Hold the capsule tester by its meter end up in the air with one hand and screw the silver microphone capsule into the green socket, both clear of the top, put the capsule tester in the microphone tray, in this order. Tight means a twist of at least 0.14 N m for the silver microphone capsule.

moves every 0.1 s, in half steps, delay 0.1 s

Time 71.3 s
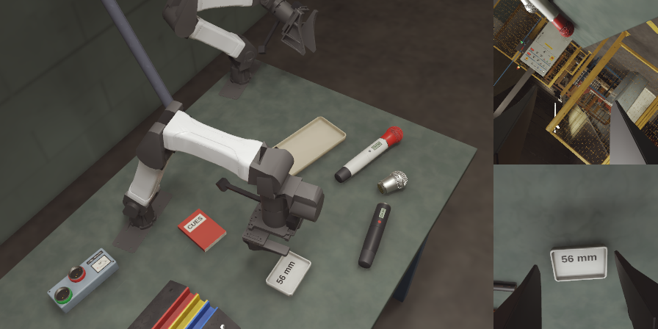C549 R491748409500600500542500591075 L532745564568537437550540577075

hold
R488500487500506500500 L518488497502498509500
R466498465499518498500 L545472493505496524500
R442496443499530498500 L578458484510490533500
R423494431498540497500 L605454470515486539500
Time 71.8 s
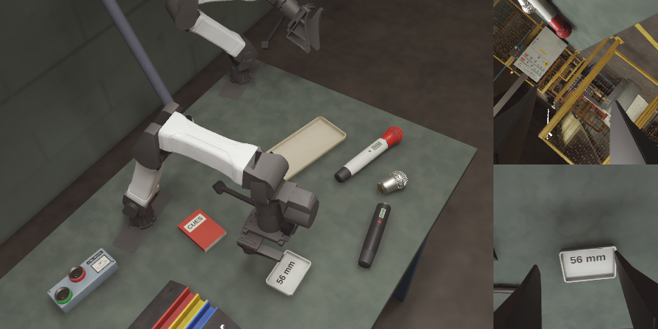C549 R487748405501600500548500588075 L537742563565544439545542579075

R407496427498546497500 L623458450516482538500
R396498428498550497500 L631468431518482534500
R388500434498554497500 L628482411519480528500
R383502445496554498500 L617496396520480523500
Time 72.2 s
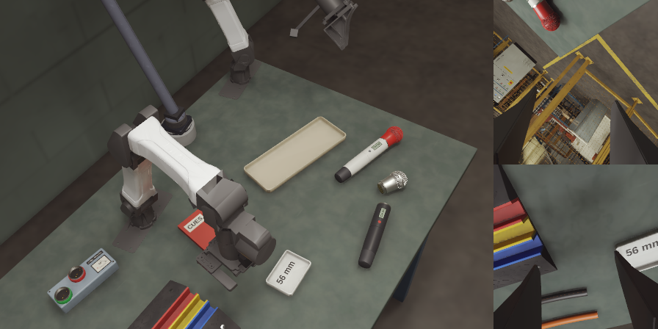C549 R467748390502600497575500566075 L562735551557567453525541588075

R379504459496556498500 L602506383519480516500
R374504470496556498500 L589510372519480508500
R373506481496558498500 L573518364518480504500
R371506492496560498500 L559526360516482501500
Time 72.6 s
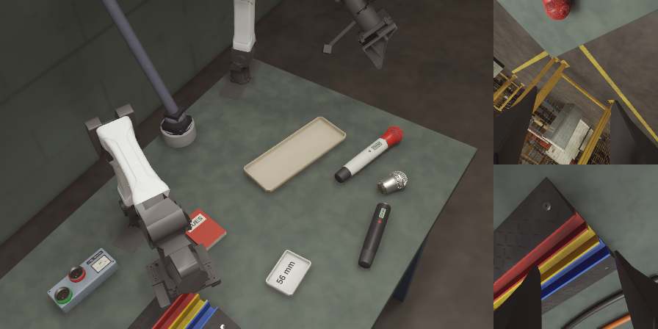C549 R446748383502600494592501540075 L578736531557575467512532594075

R371510505496562498500 L543536355515484496500
R370512518496564498500 L528540351512484493500
R374516533494566499500 L513546348510484490500
R379520546494568499500 L500550347509486488500
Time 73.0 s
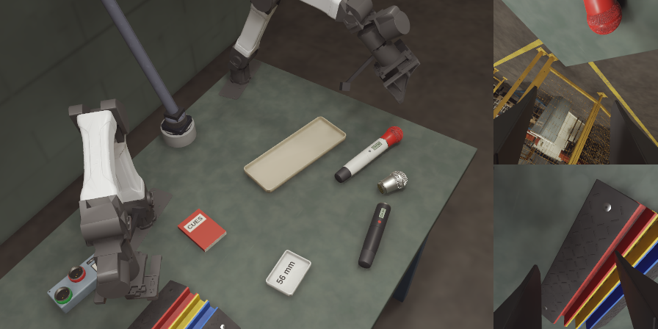C549 R422750385499600490600501500075 L585742504562576480503523597075

R387526560496570501500 L483554352506486485500
R393528571496572501500 L469556356505488484500
R407532576496570501500 L460556367504488482500
R424538575494566502500 L461554382501490482500
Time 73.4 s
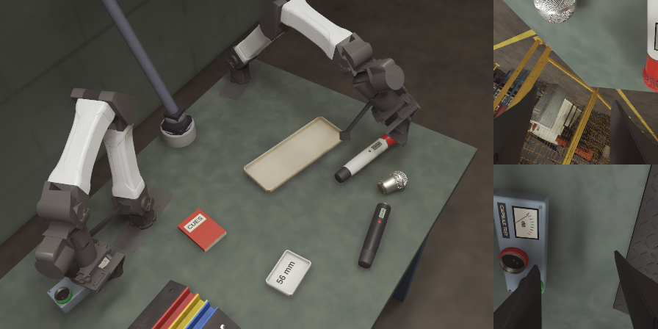C549 R401755396494599488590500457075 L582752477570570488497520598075

R447542560497550502500 L474550412501494484500
R468542537498532501500 L491548444
R485532516 L504534472499498496500
R492518506 L506520488
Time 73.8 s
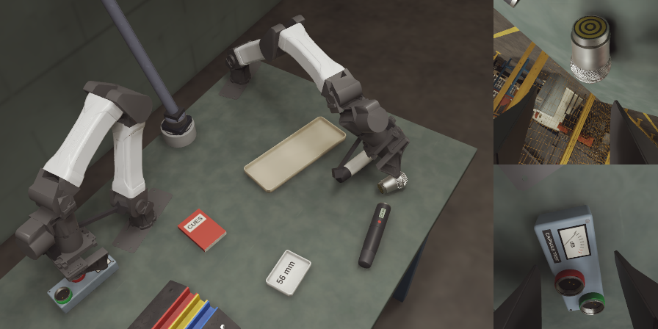C549 R392763406490599489574500433075 L578761462576564492495519598075

R497506502500502500500
R500502500
hold
R498510497500500503500 L508508504500502497500
R491524494500498507500 L518520514502506493500
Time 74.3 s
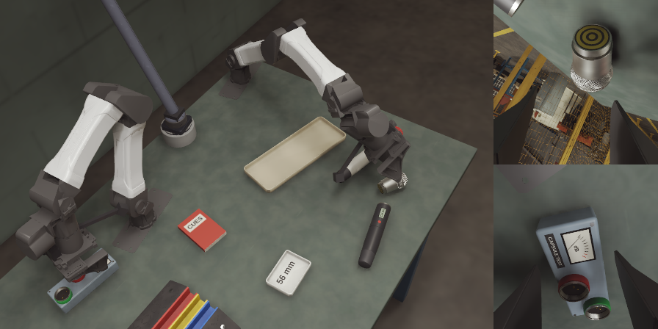C549 R392764406489599489573500432075 L578762462576564492495519598075

R489536496499498508500 L523530518505508494500
R492542496499498506500 L527536512504506495500
R493542498 L528536504
R494542495 L529540498
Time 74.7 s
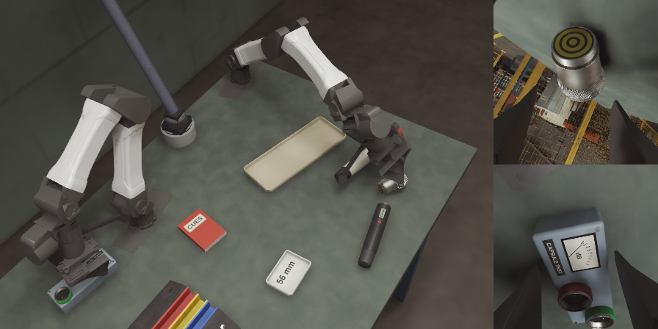C549 R390770405485598488574503433075 L582768464578561490499518598075

R495532496 L522536499
hold
hold
R500502500
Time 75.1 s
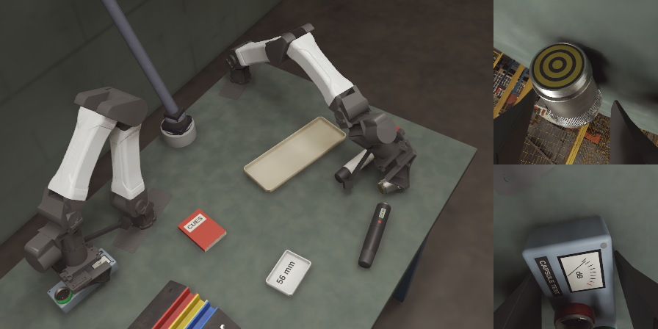C549 R389775405485598488574503433075 L586773464578561490499517598075

hold
L501502494
R499500498500500500460 L502504489500500500460
R499500498500500500460 L501504492500500500460
R499500498501500502460 L501502494500500500460
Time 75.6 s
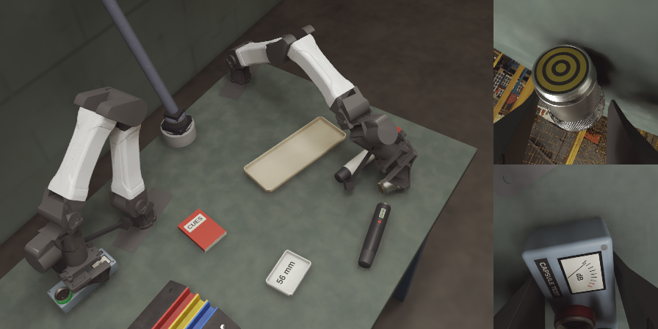C549 R389775405486598489574503433062 L586773462578561490499518598047

R499500498500500503490 L499502498500500500460
R498500501498500501490 L500502500500500500490
R498498501500500500490 L491490502500500500490
R499494498500502500500 L478472504501500502490
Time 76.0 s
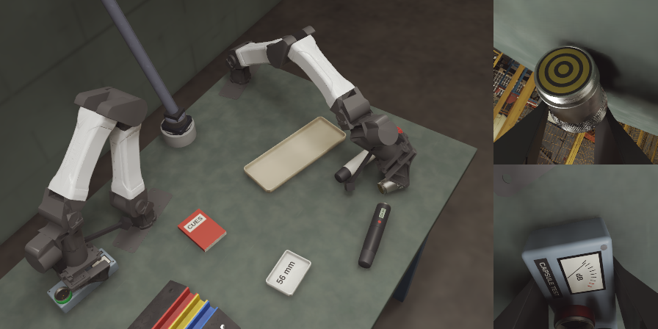C549 R390775405486598489574503433062 L585773462578561490499518598046

R498488497 L462448513501498502500
R498484497498504501500 L452424523500494503500
R498484494500508503500 L441412545499488506500
R498486491500512503500 L432408569500484507500
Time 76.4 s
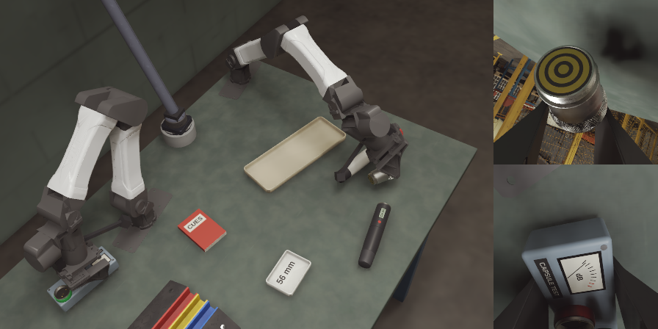C549 R390773405486598489573503432062 L578764466577564492497516599046

R497490490498518501500 L419424592503480510500
R498494487497524502500 L411446608506478511500
R499498486497528502500 L406476621507476512500
R498500484498530501500 L408496630507474510500
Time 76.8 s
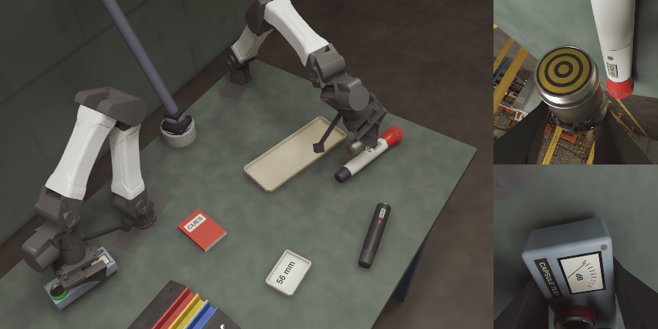C549 R390772404484598492562504422062 L561752486571570505482511598046

R498502487498528501500 L409514634508476507500
R496504488498524501500 L410526636509476506500
R497504490500516503500 L413534636509478506500
R497506492 L414536638508478504500
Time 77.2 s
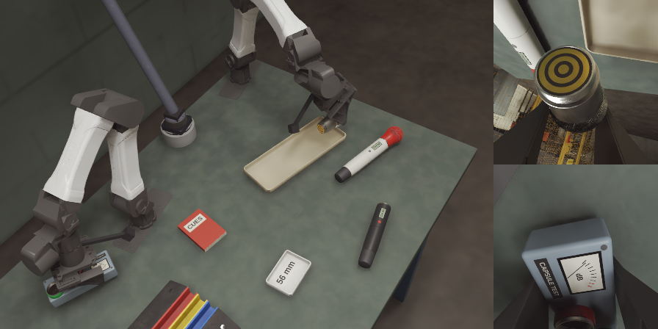C549 R390773402483598494551504414062 L546756508566573517469505595046

R496508495497504502500 L416538634508480501500
R496510495497504502500 L421540628508482501500
R496510495 L437542603507484500500
R495510496 L460542570506488498500
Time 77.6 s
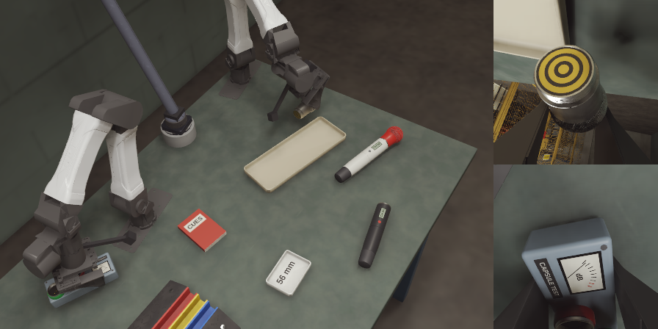C549 R390775402483598495548504412062 L530763532562573529458499591046

R496508495 L481532537
L494516515502498499500
hold
hold
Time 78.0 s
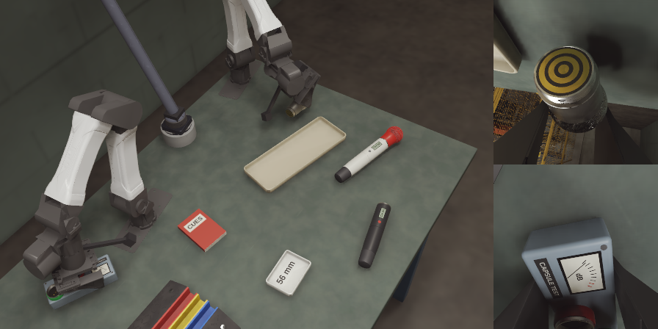C549 R390775401482598494548503412062 L527769539560572533455497589046

R500500500500500500500 L503498500
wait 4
R500500500
hold
hold
hold
R500500500500500500513
hold
hold
hold
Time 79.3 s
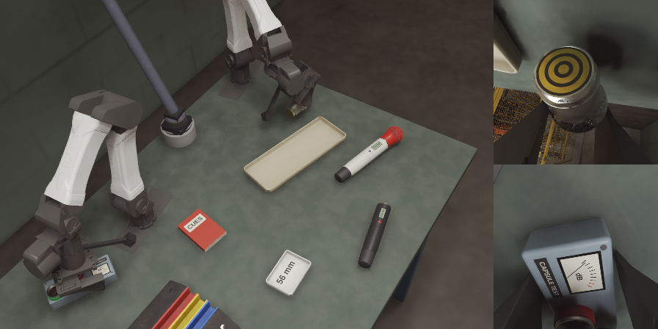C549 R390775401482598494548503412075 L527769539560572533455497589046

R500498500496500508500 L502502499
R499494498480500533500 L503510498
R499490496463500558500 L506518498
R499492496456500571500 L503524498
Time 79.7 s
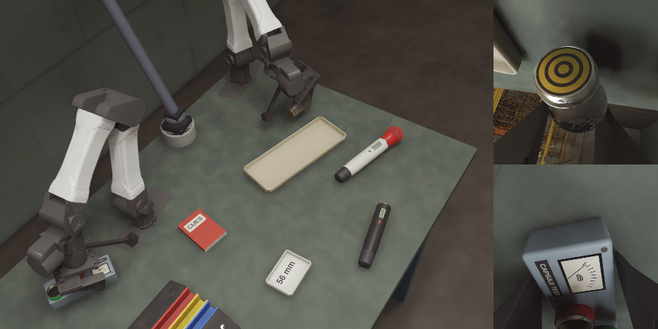C549 R390775401470594486548503412075 L527770539560572533455497589046

R499494496457498565500 L502524499
R499498498470500543500
hold
R499498498
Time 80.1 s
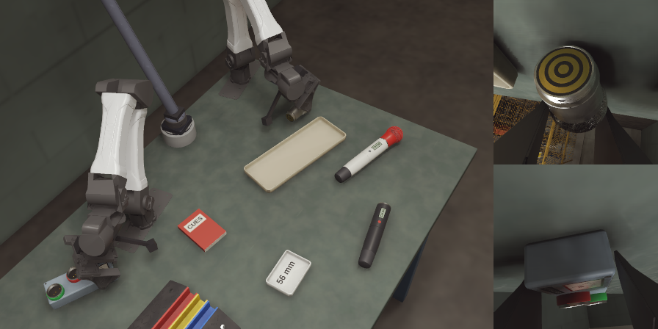C549 R390774401440573467548500412075 L527773539561572533455497589046

hold
R500500500500500500460 L502504499499500498529
R500500500500500500460
R500500500500500500460
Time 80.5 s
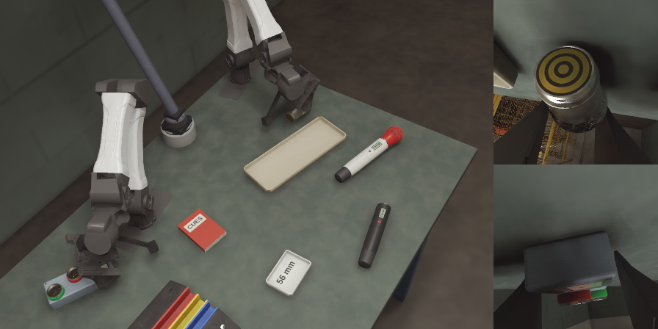C549 R390774401439572466548500412062 L527773539561572533455498589046

R500500500500500500490
R500500500500500500490
R500500500500500500490
hold
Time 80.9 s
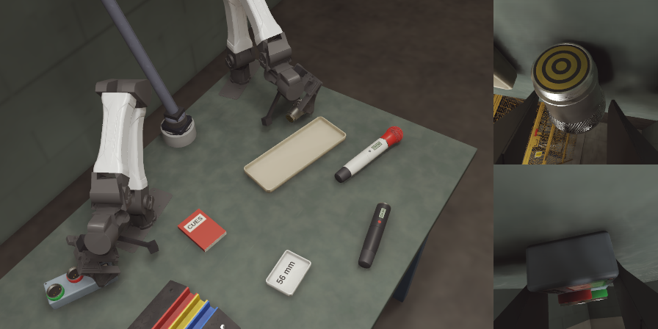C549 R390774401439572466548500412062 L527773539561572533455498589075

hold
R500498500 L502502499496498505500
R503494500 L498500497484494519500
R504488502 L494498495471490537500
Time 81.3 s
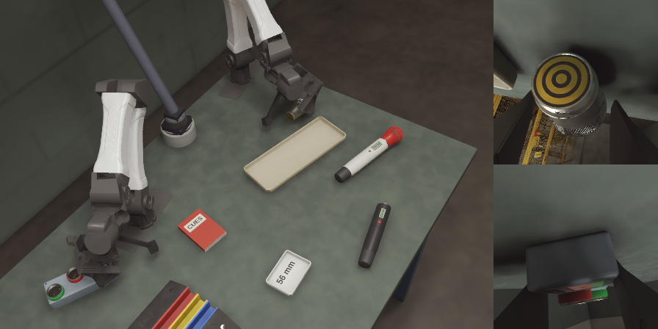C549 R390773401440572466548500412062 L527773539559574533454498589075

R504480502 L490496493458486554500
R502472499 L488496494449482566500
R501468494 L487498492444480572500
R501468492 L487500492443480573500
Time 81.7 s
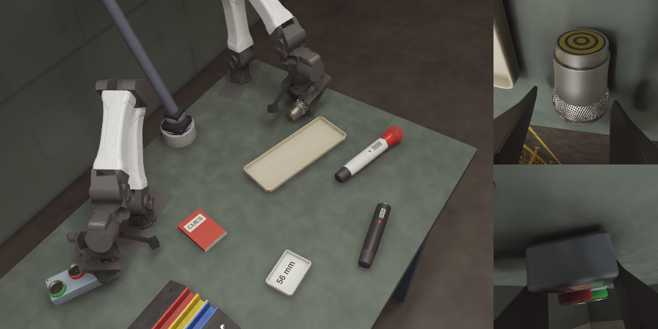C549 R391771402440574468549501413062 L525773538526596514445503583075

R501468492 L488502491443482573500
R498468491 L490500493446482568500
R497468492 L492500493452482559500
R496474491 L494498495462486546500
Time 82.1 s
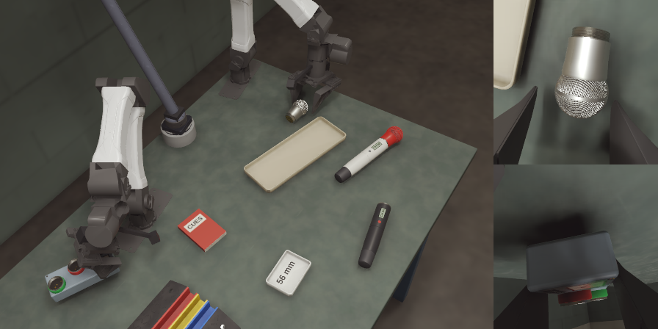C549 R393767403441574468549501413062 L523773536481596479433503575075

R494480492 L498498497478492527500
R493486490
hold
hold
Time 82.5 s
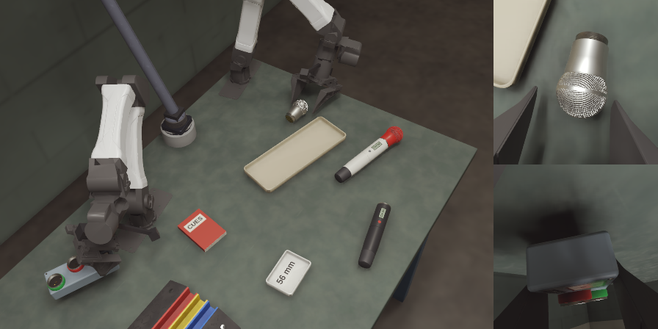C549 R393765403442574468549501413062 L522773536467588466429501571075

L493506498
L488510494
L484512492
L486510491
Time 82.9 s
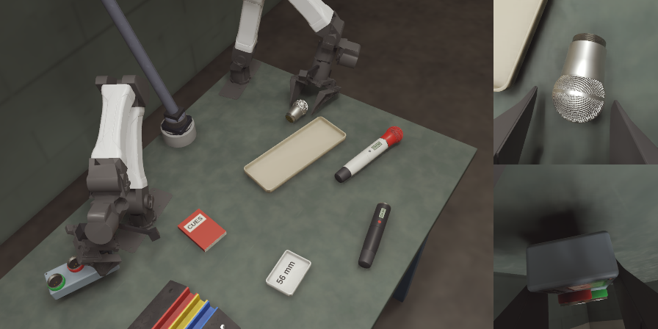C549 R393765403442574468549501413062 L520775535467588466430501571075

L490506493
hold
L499500498
L500500500498500501460
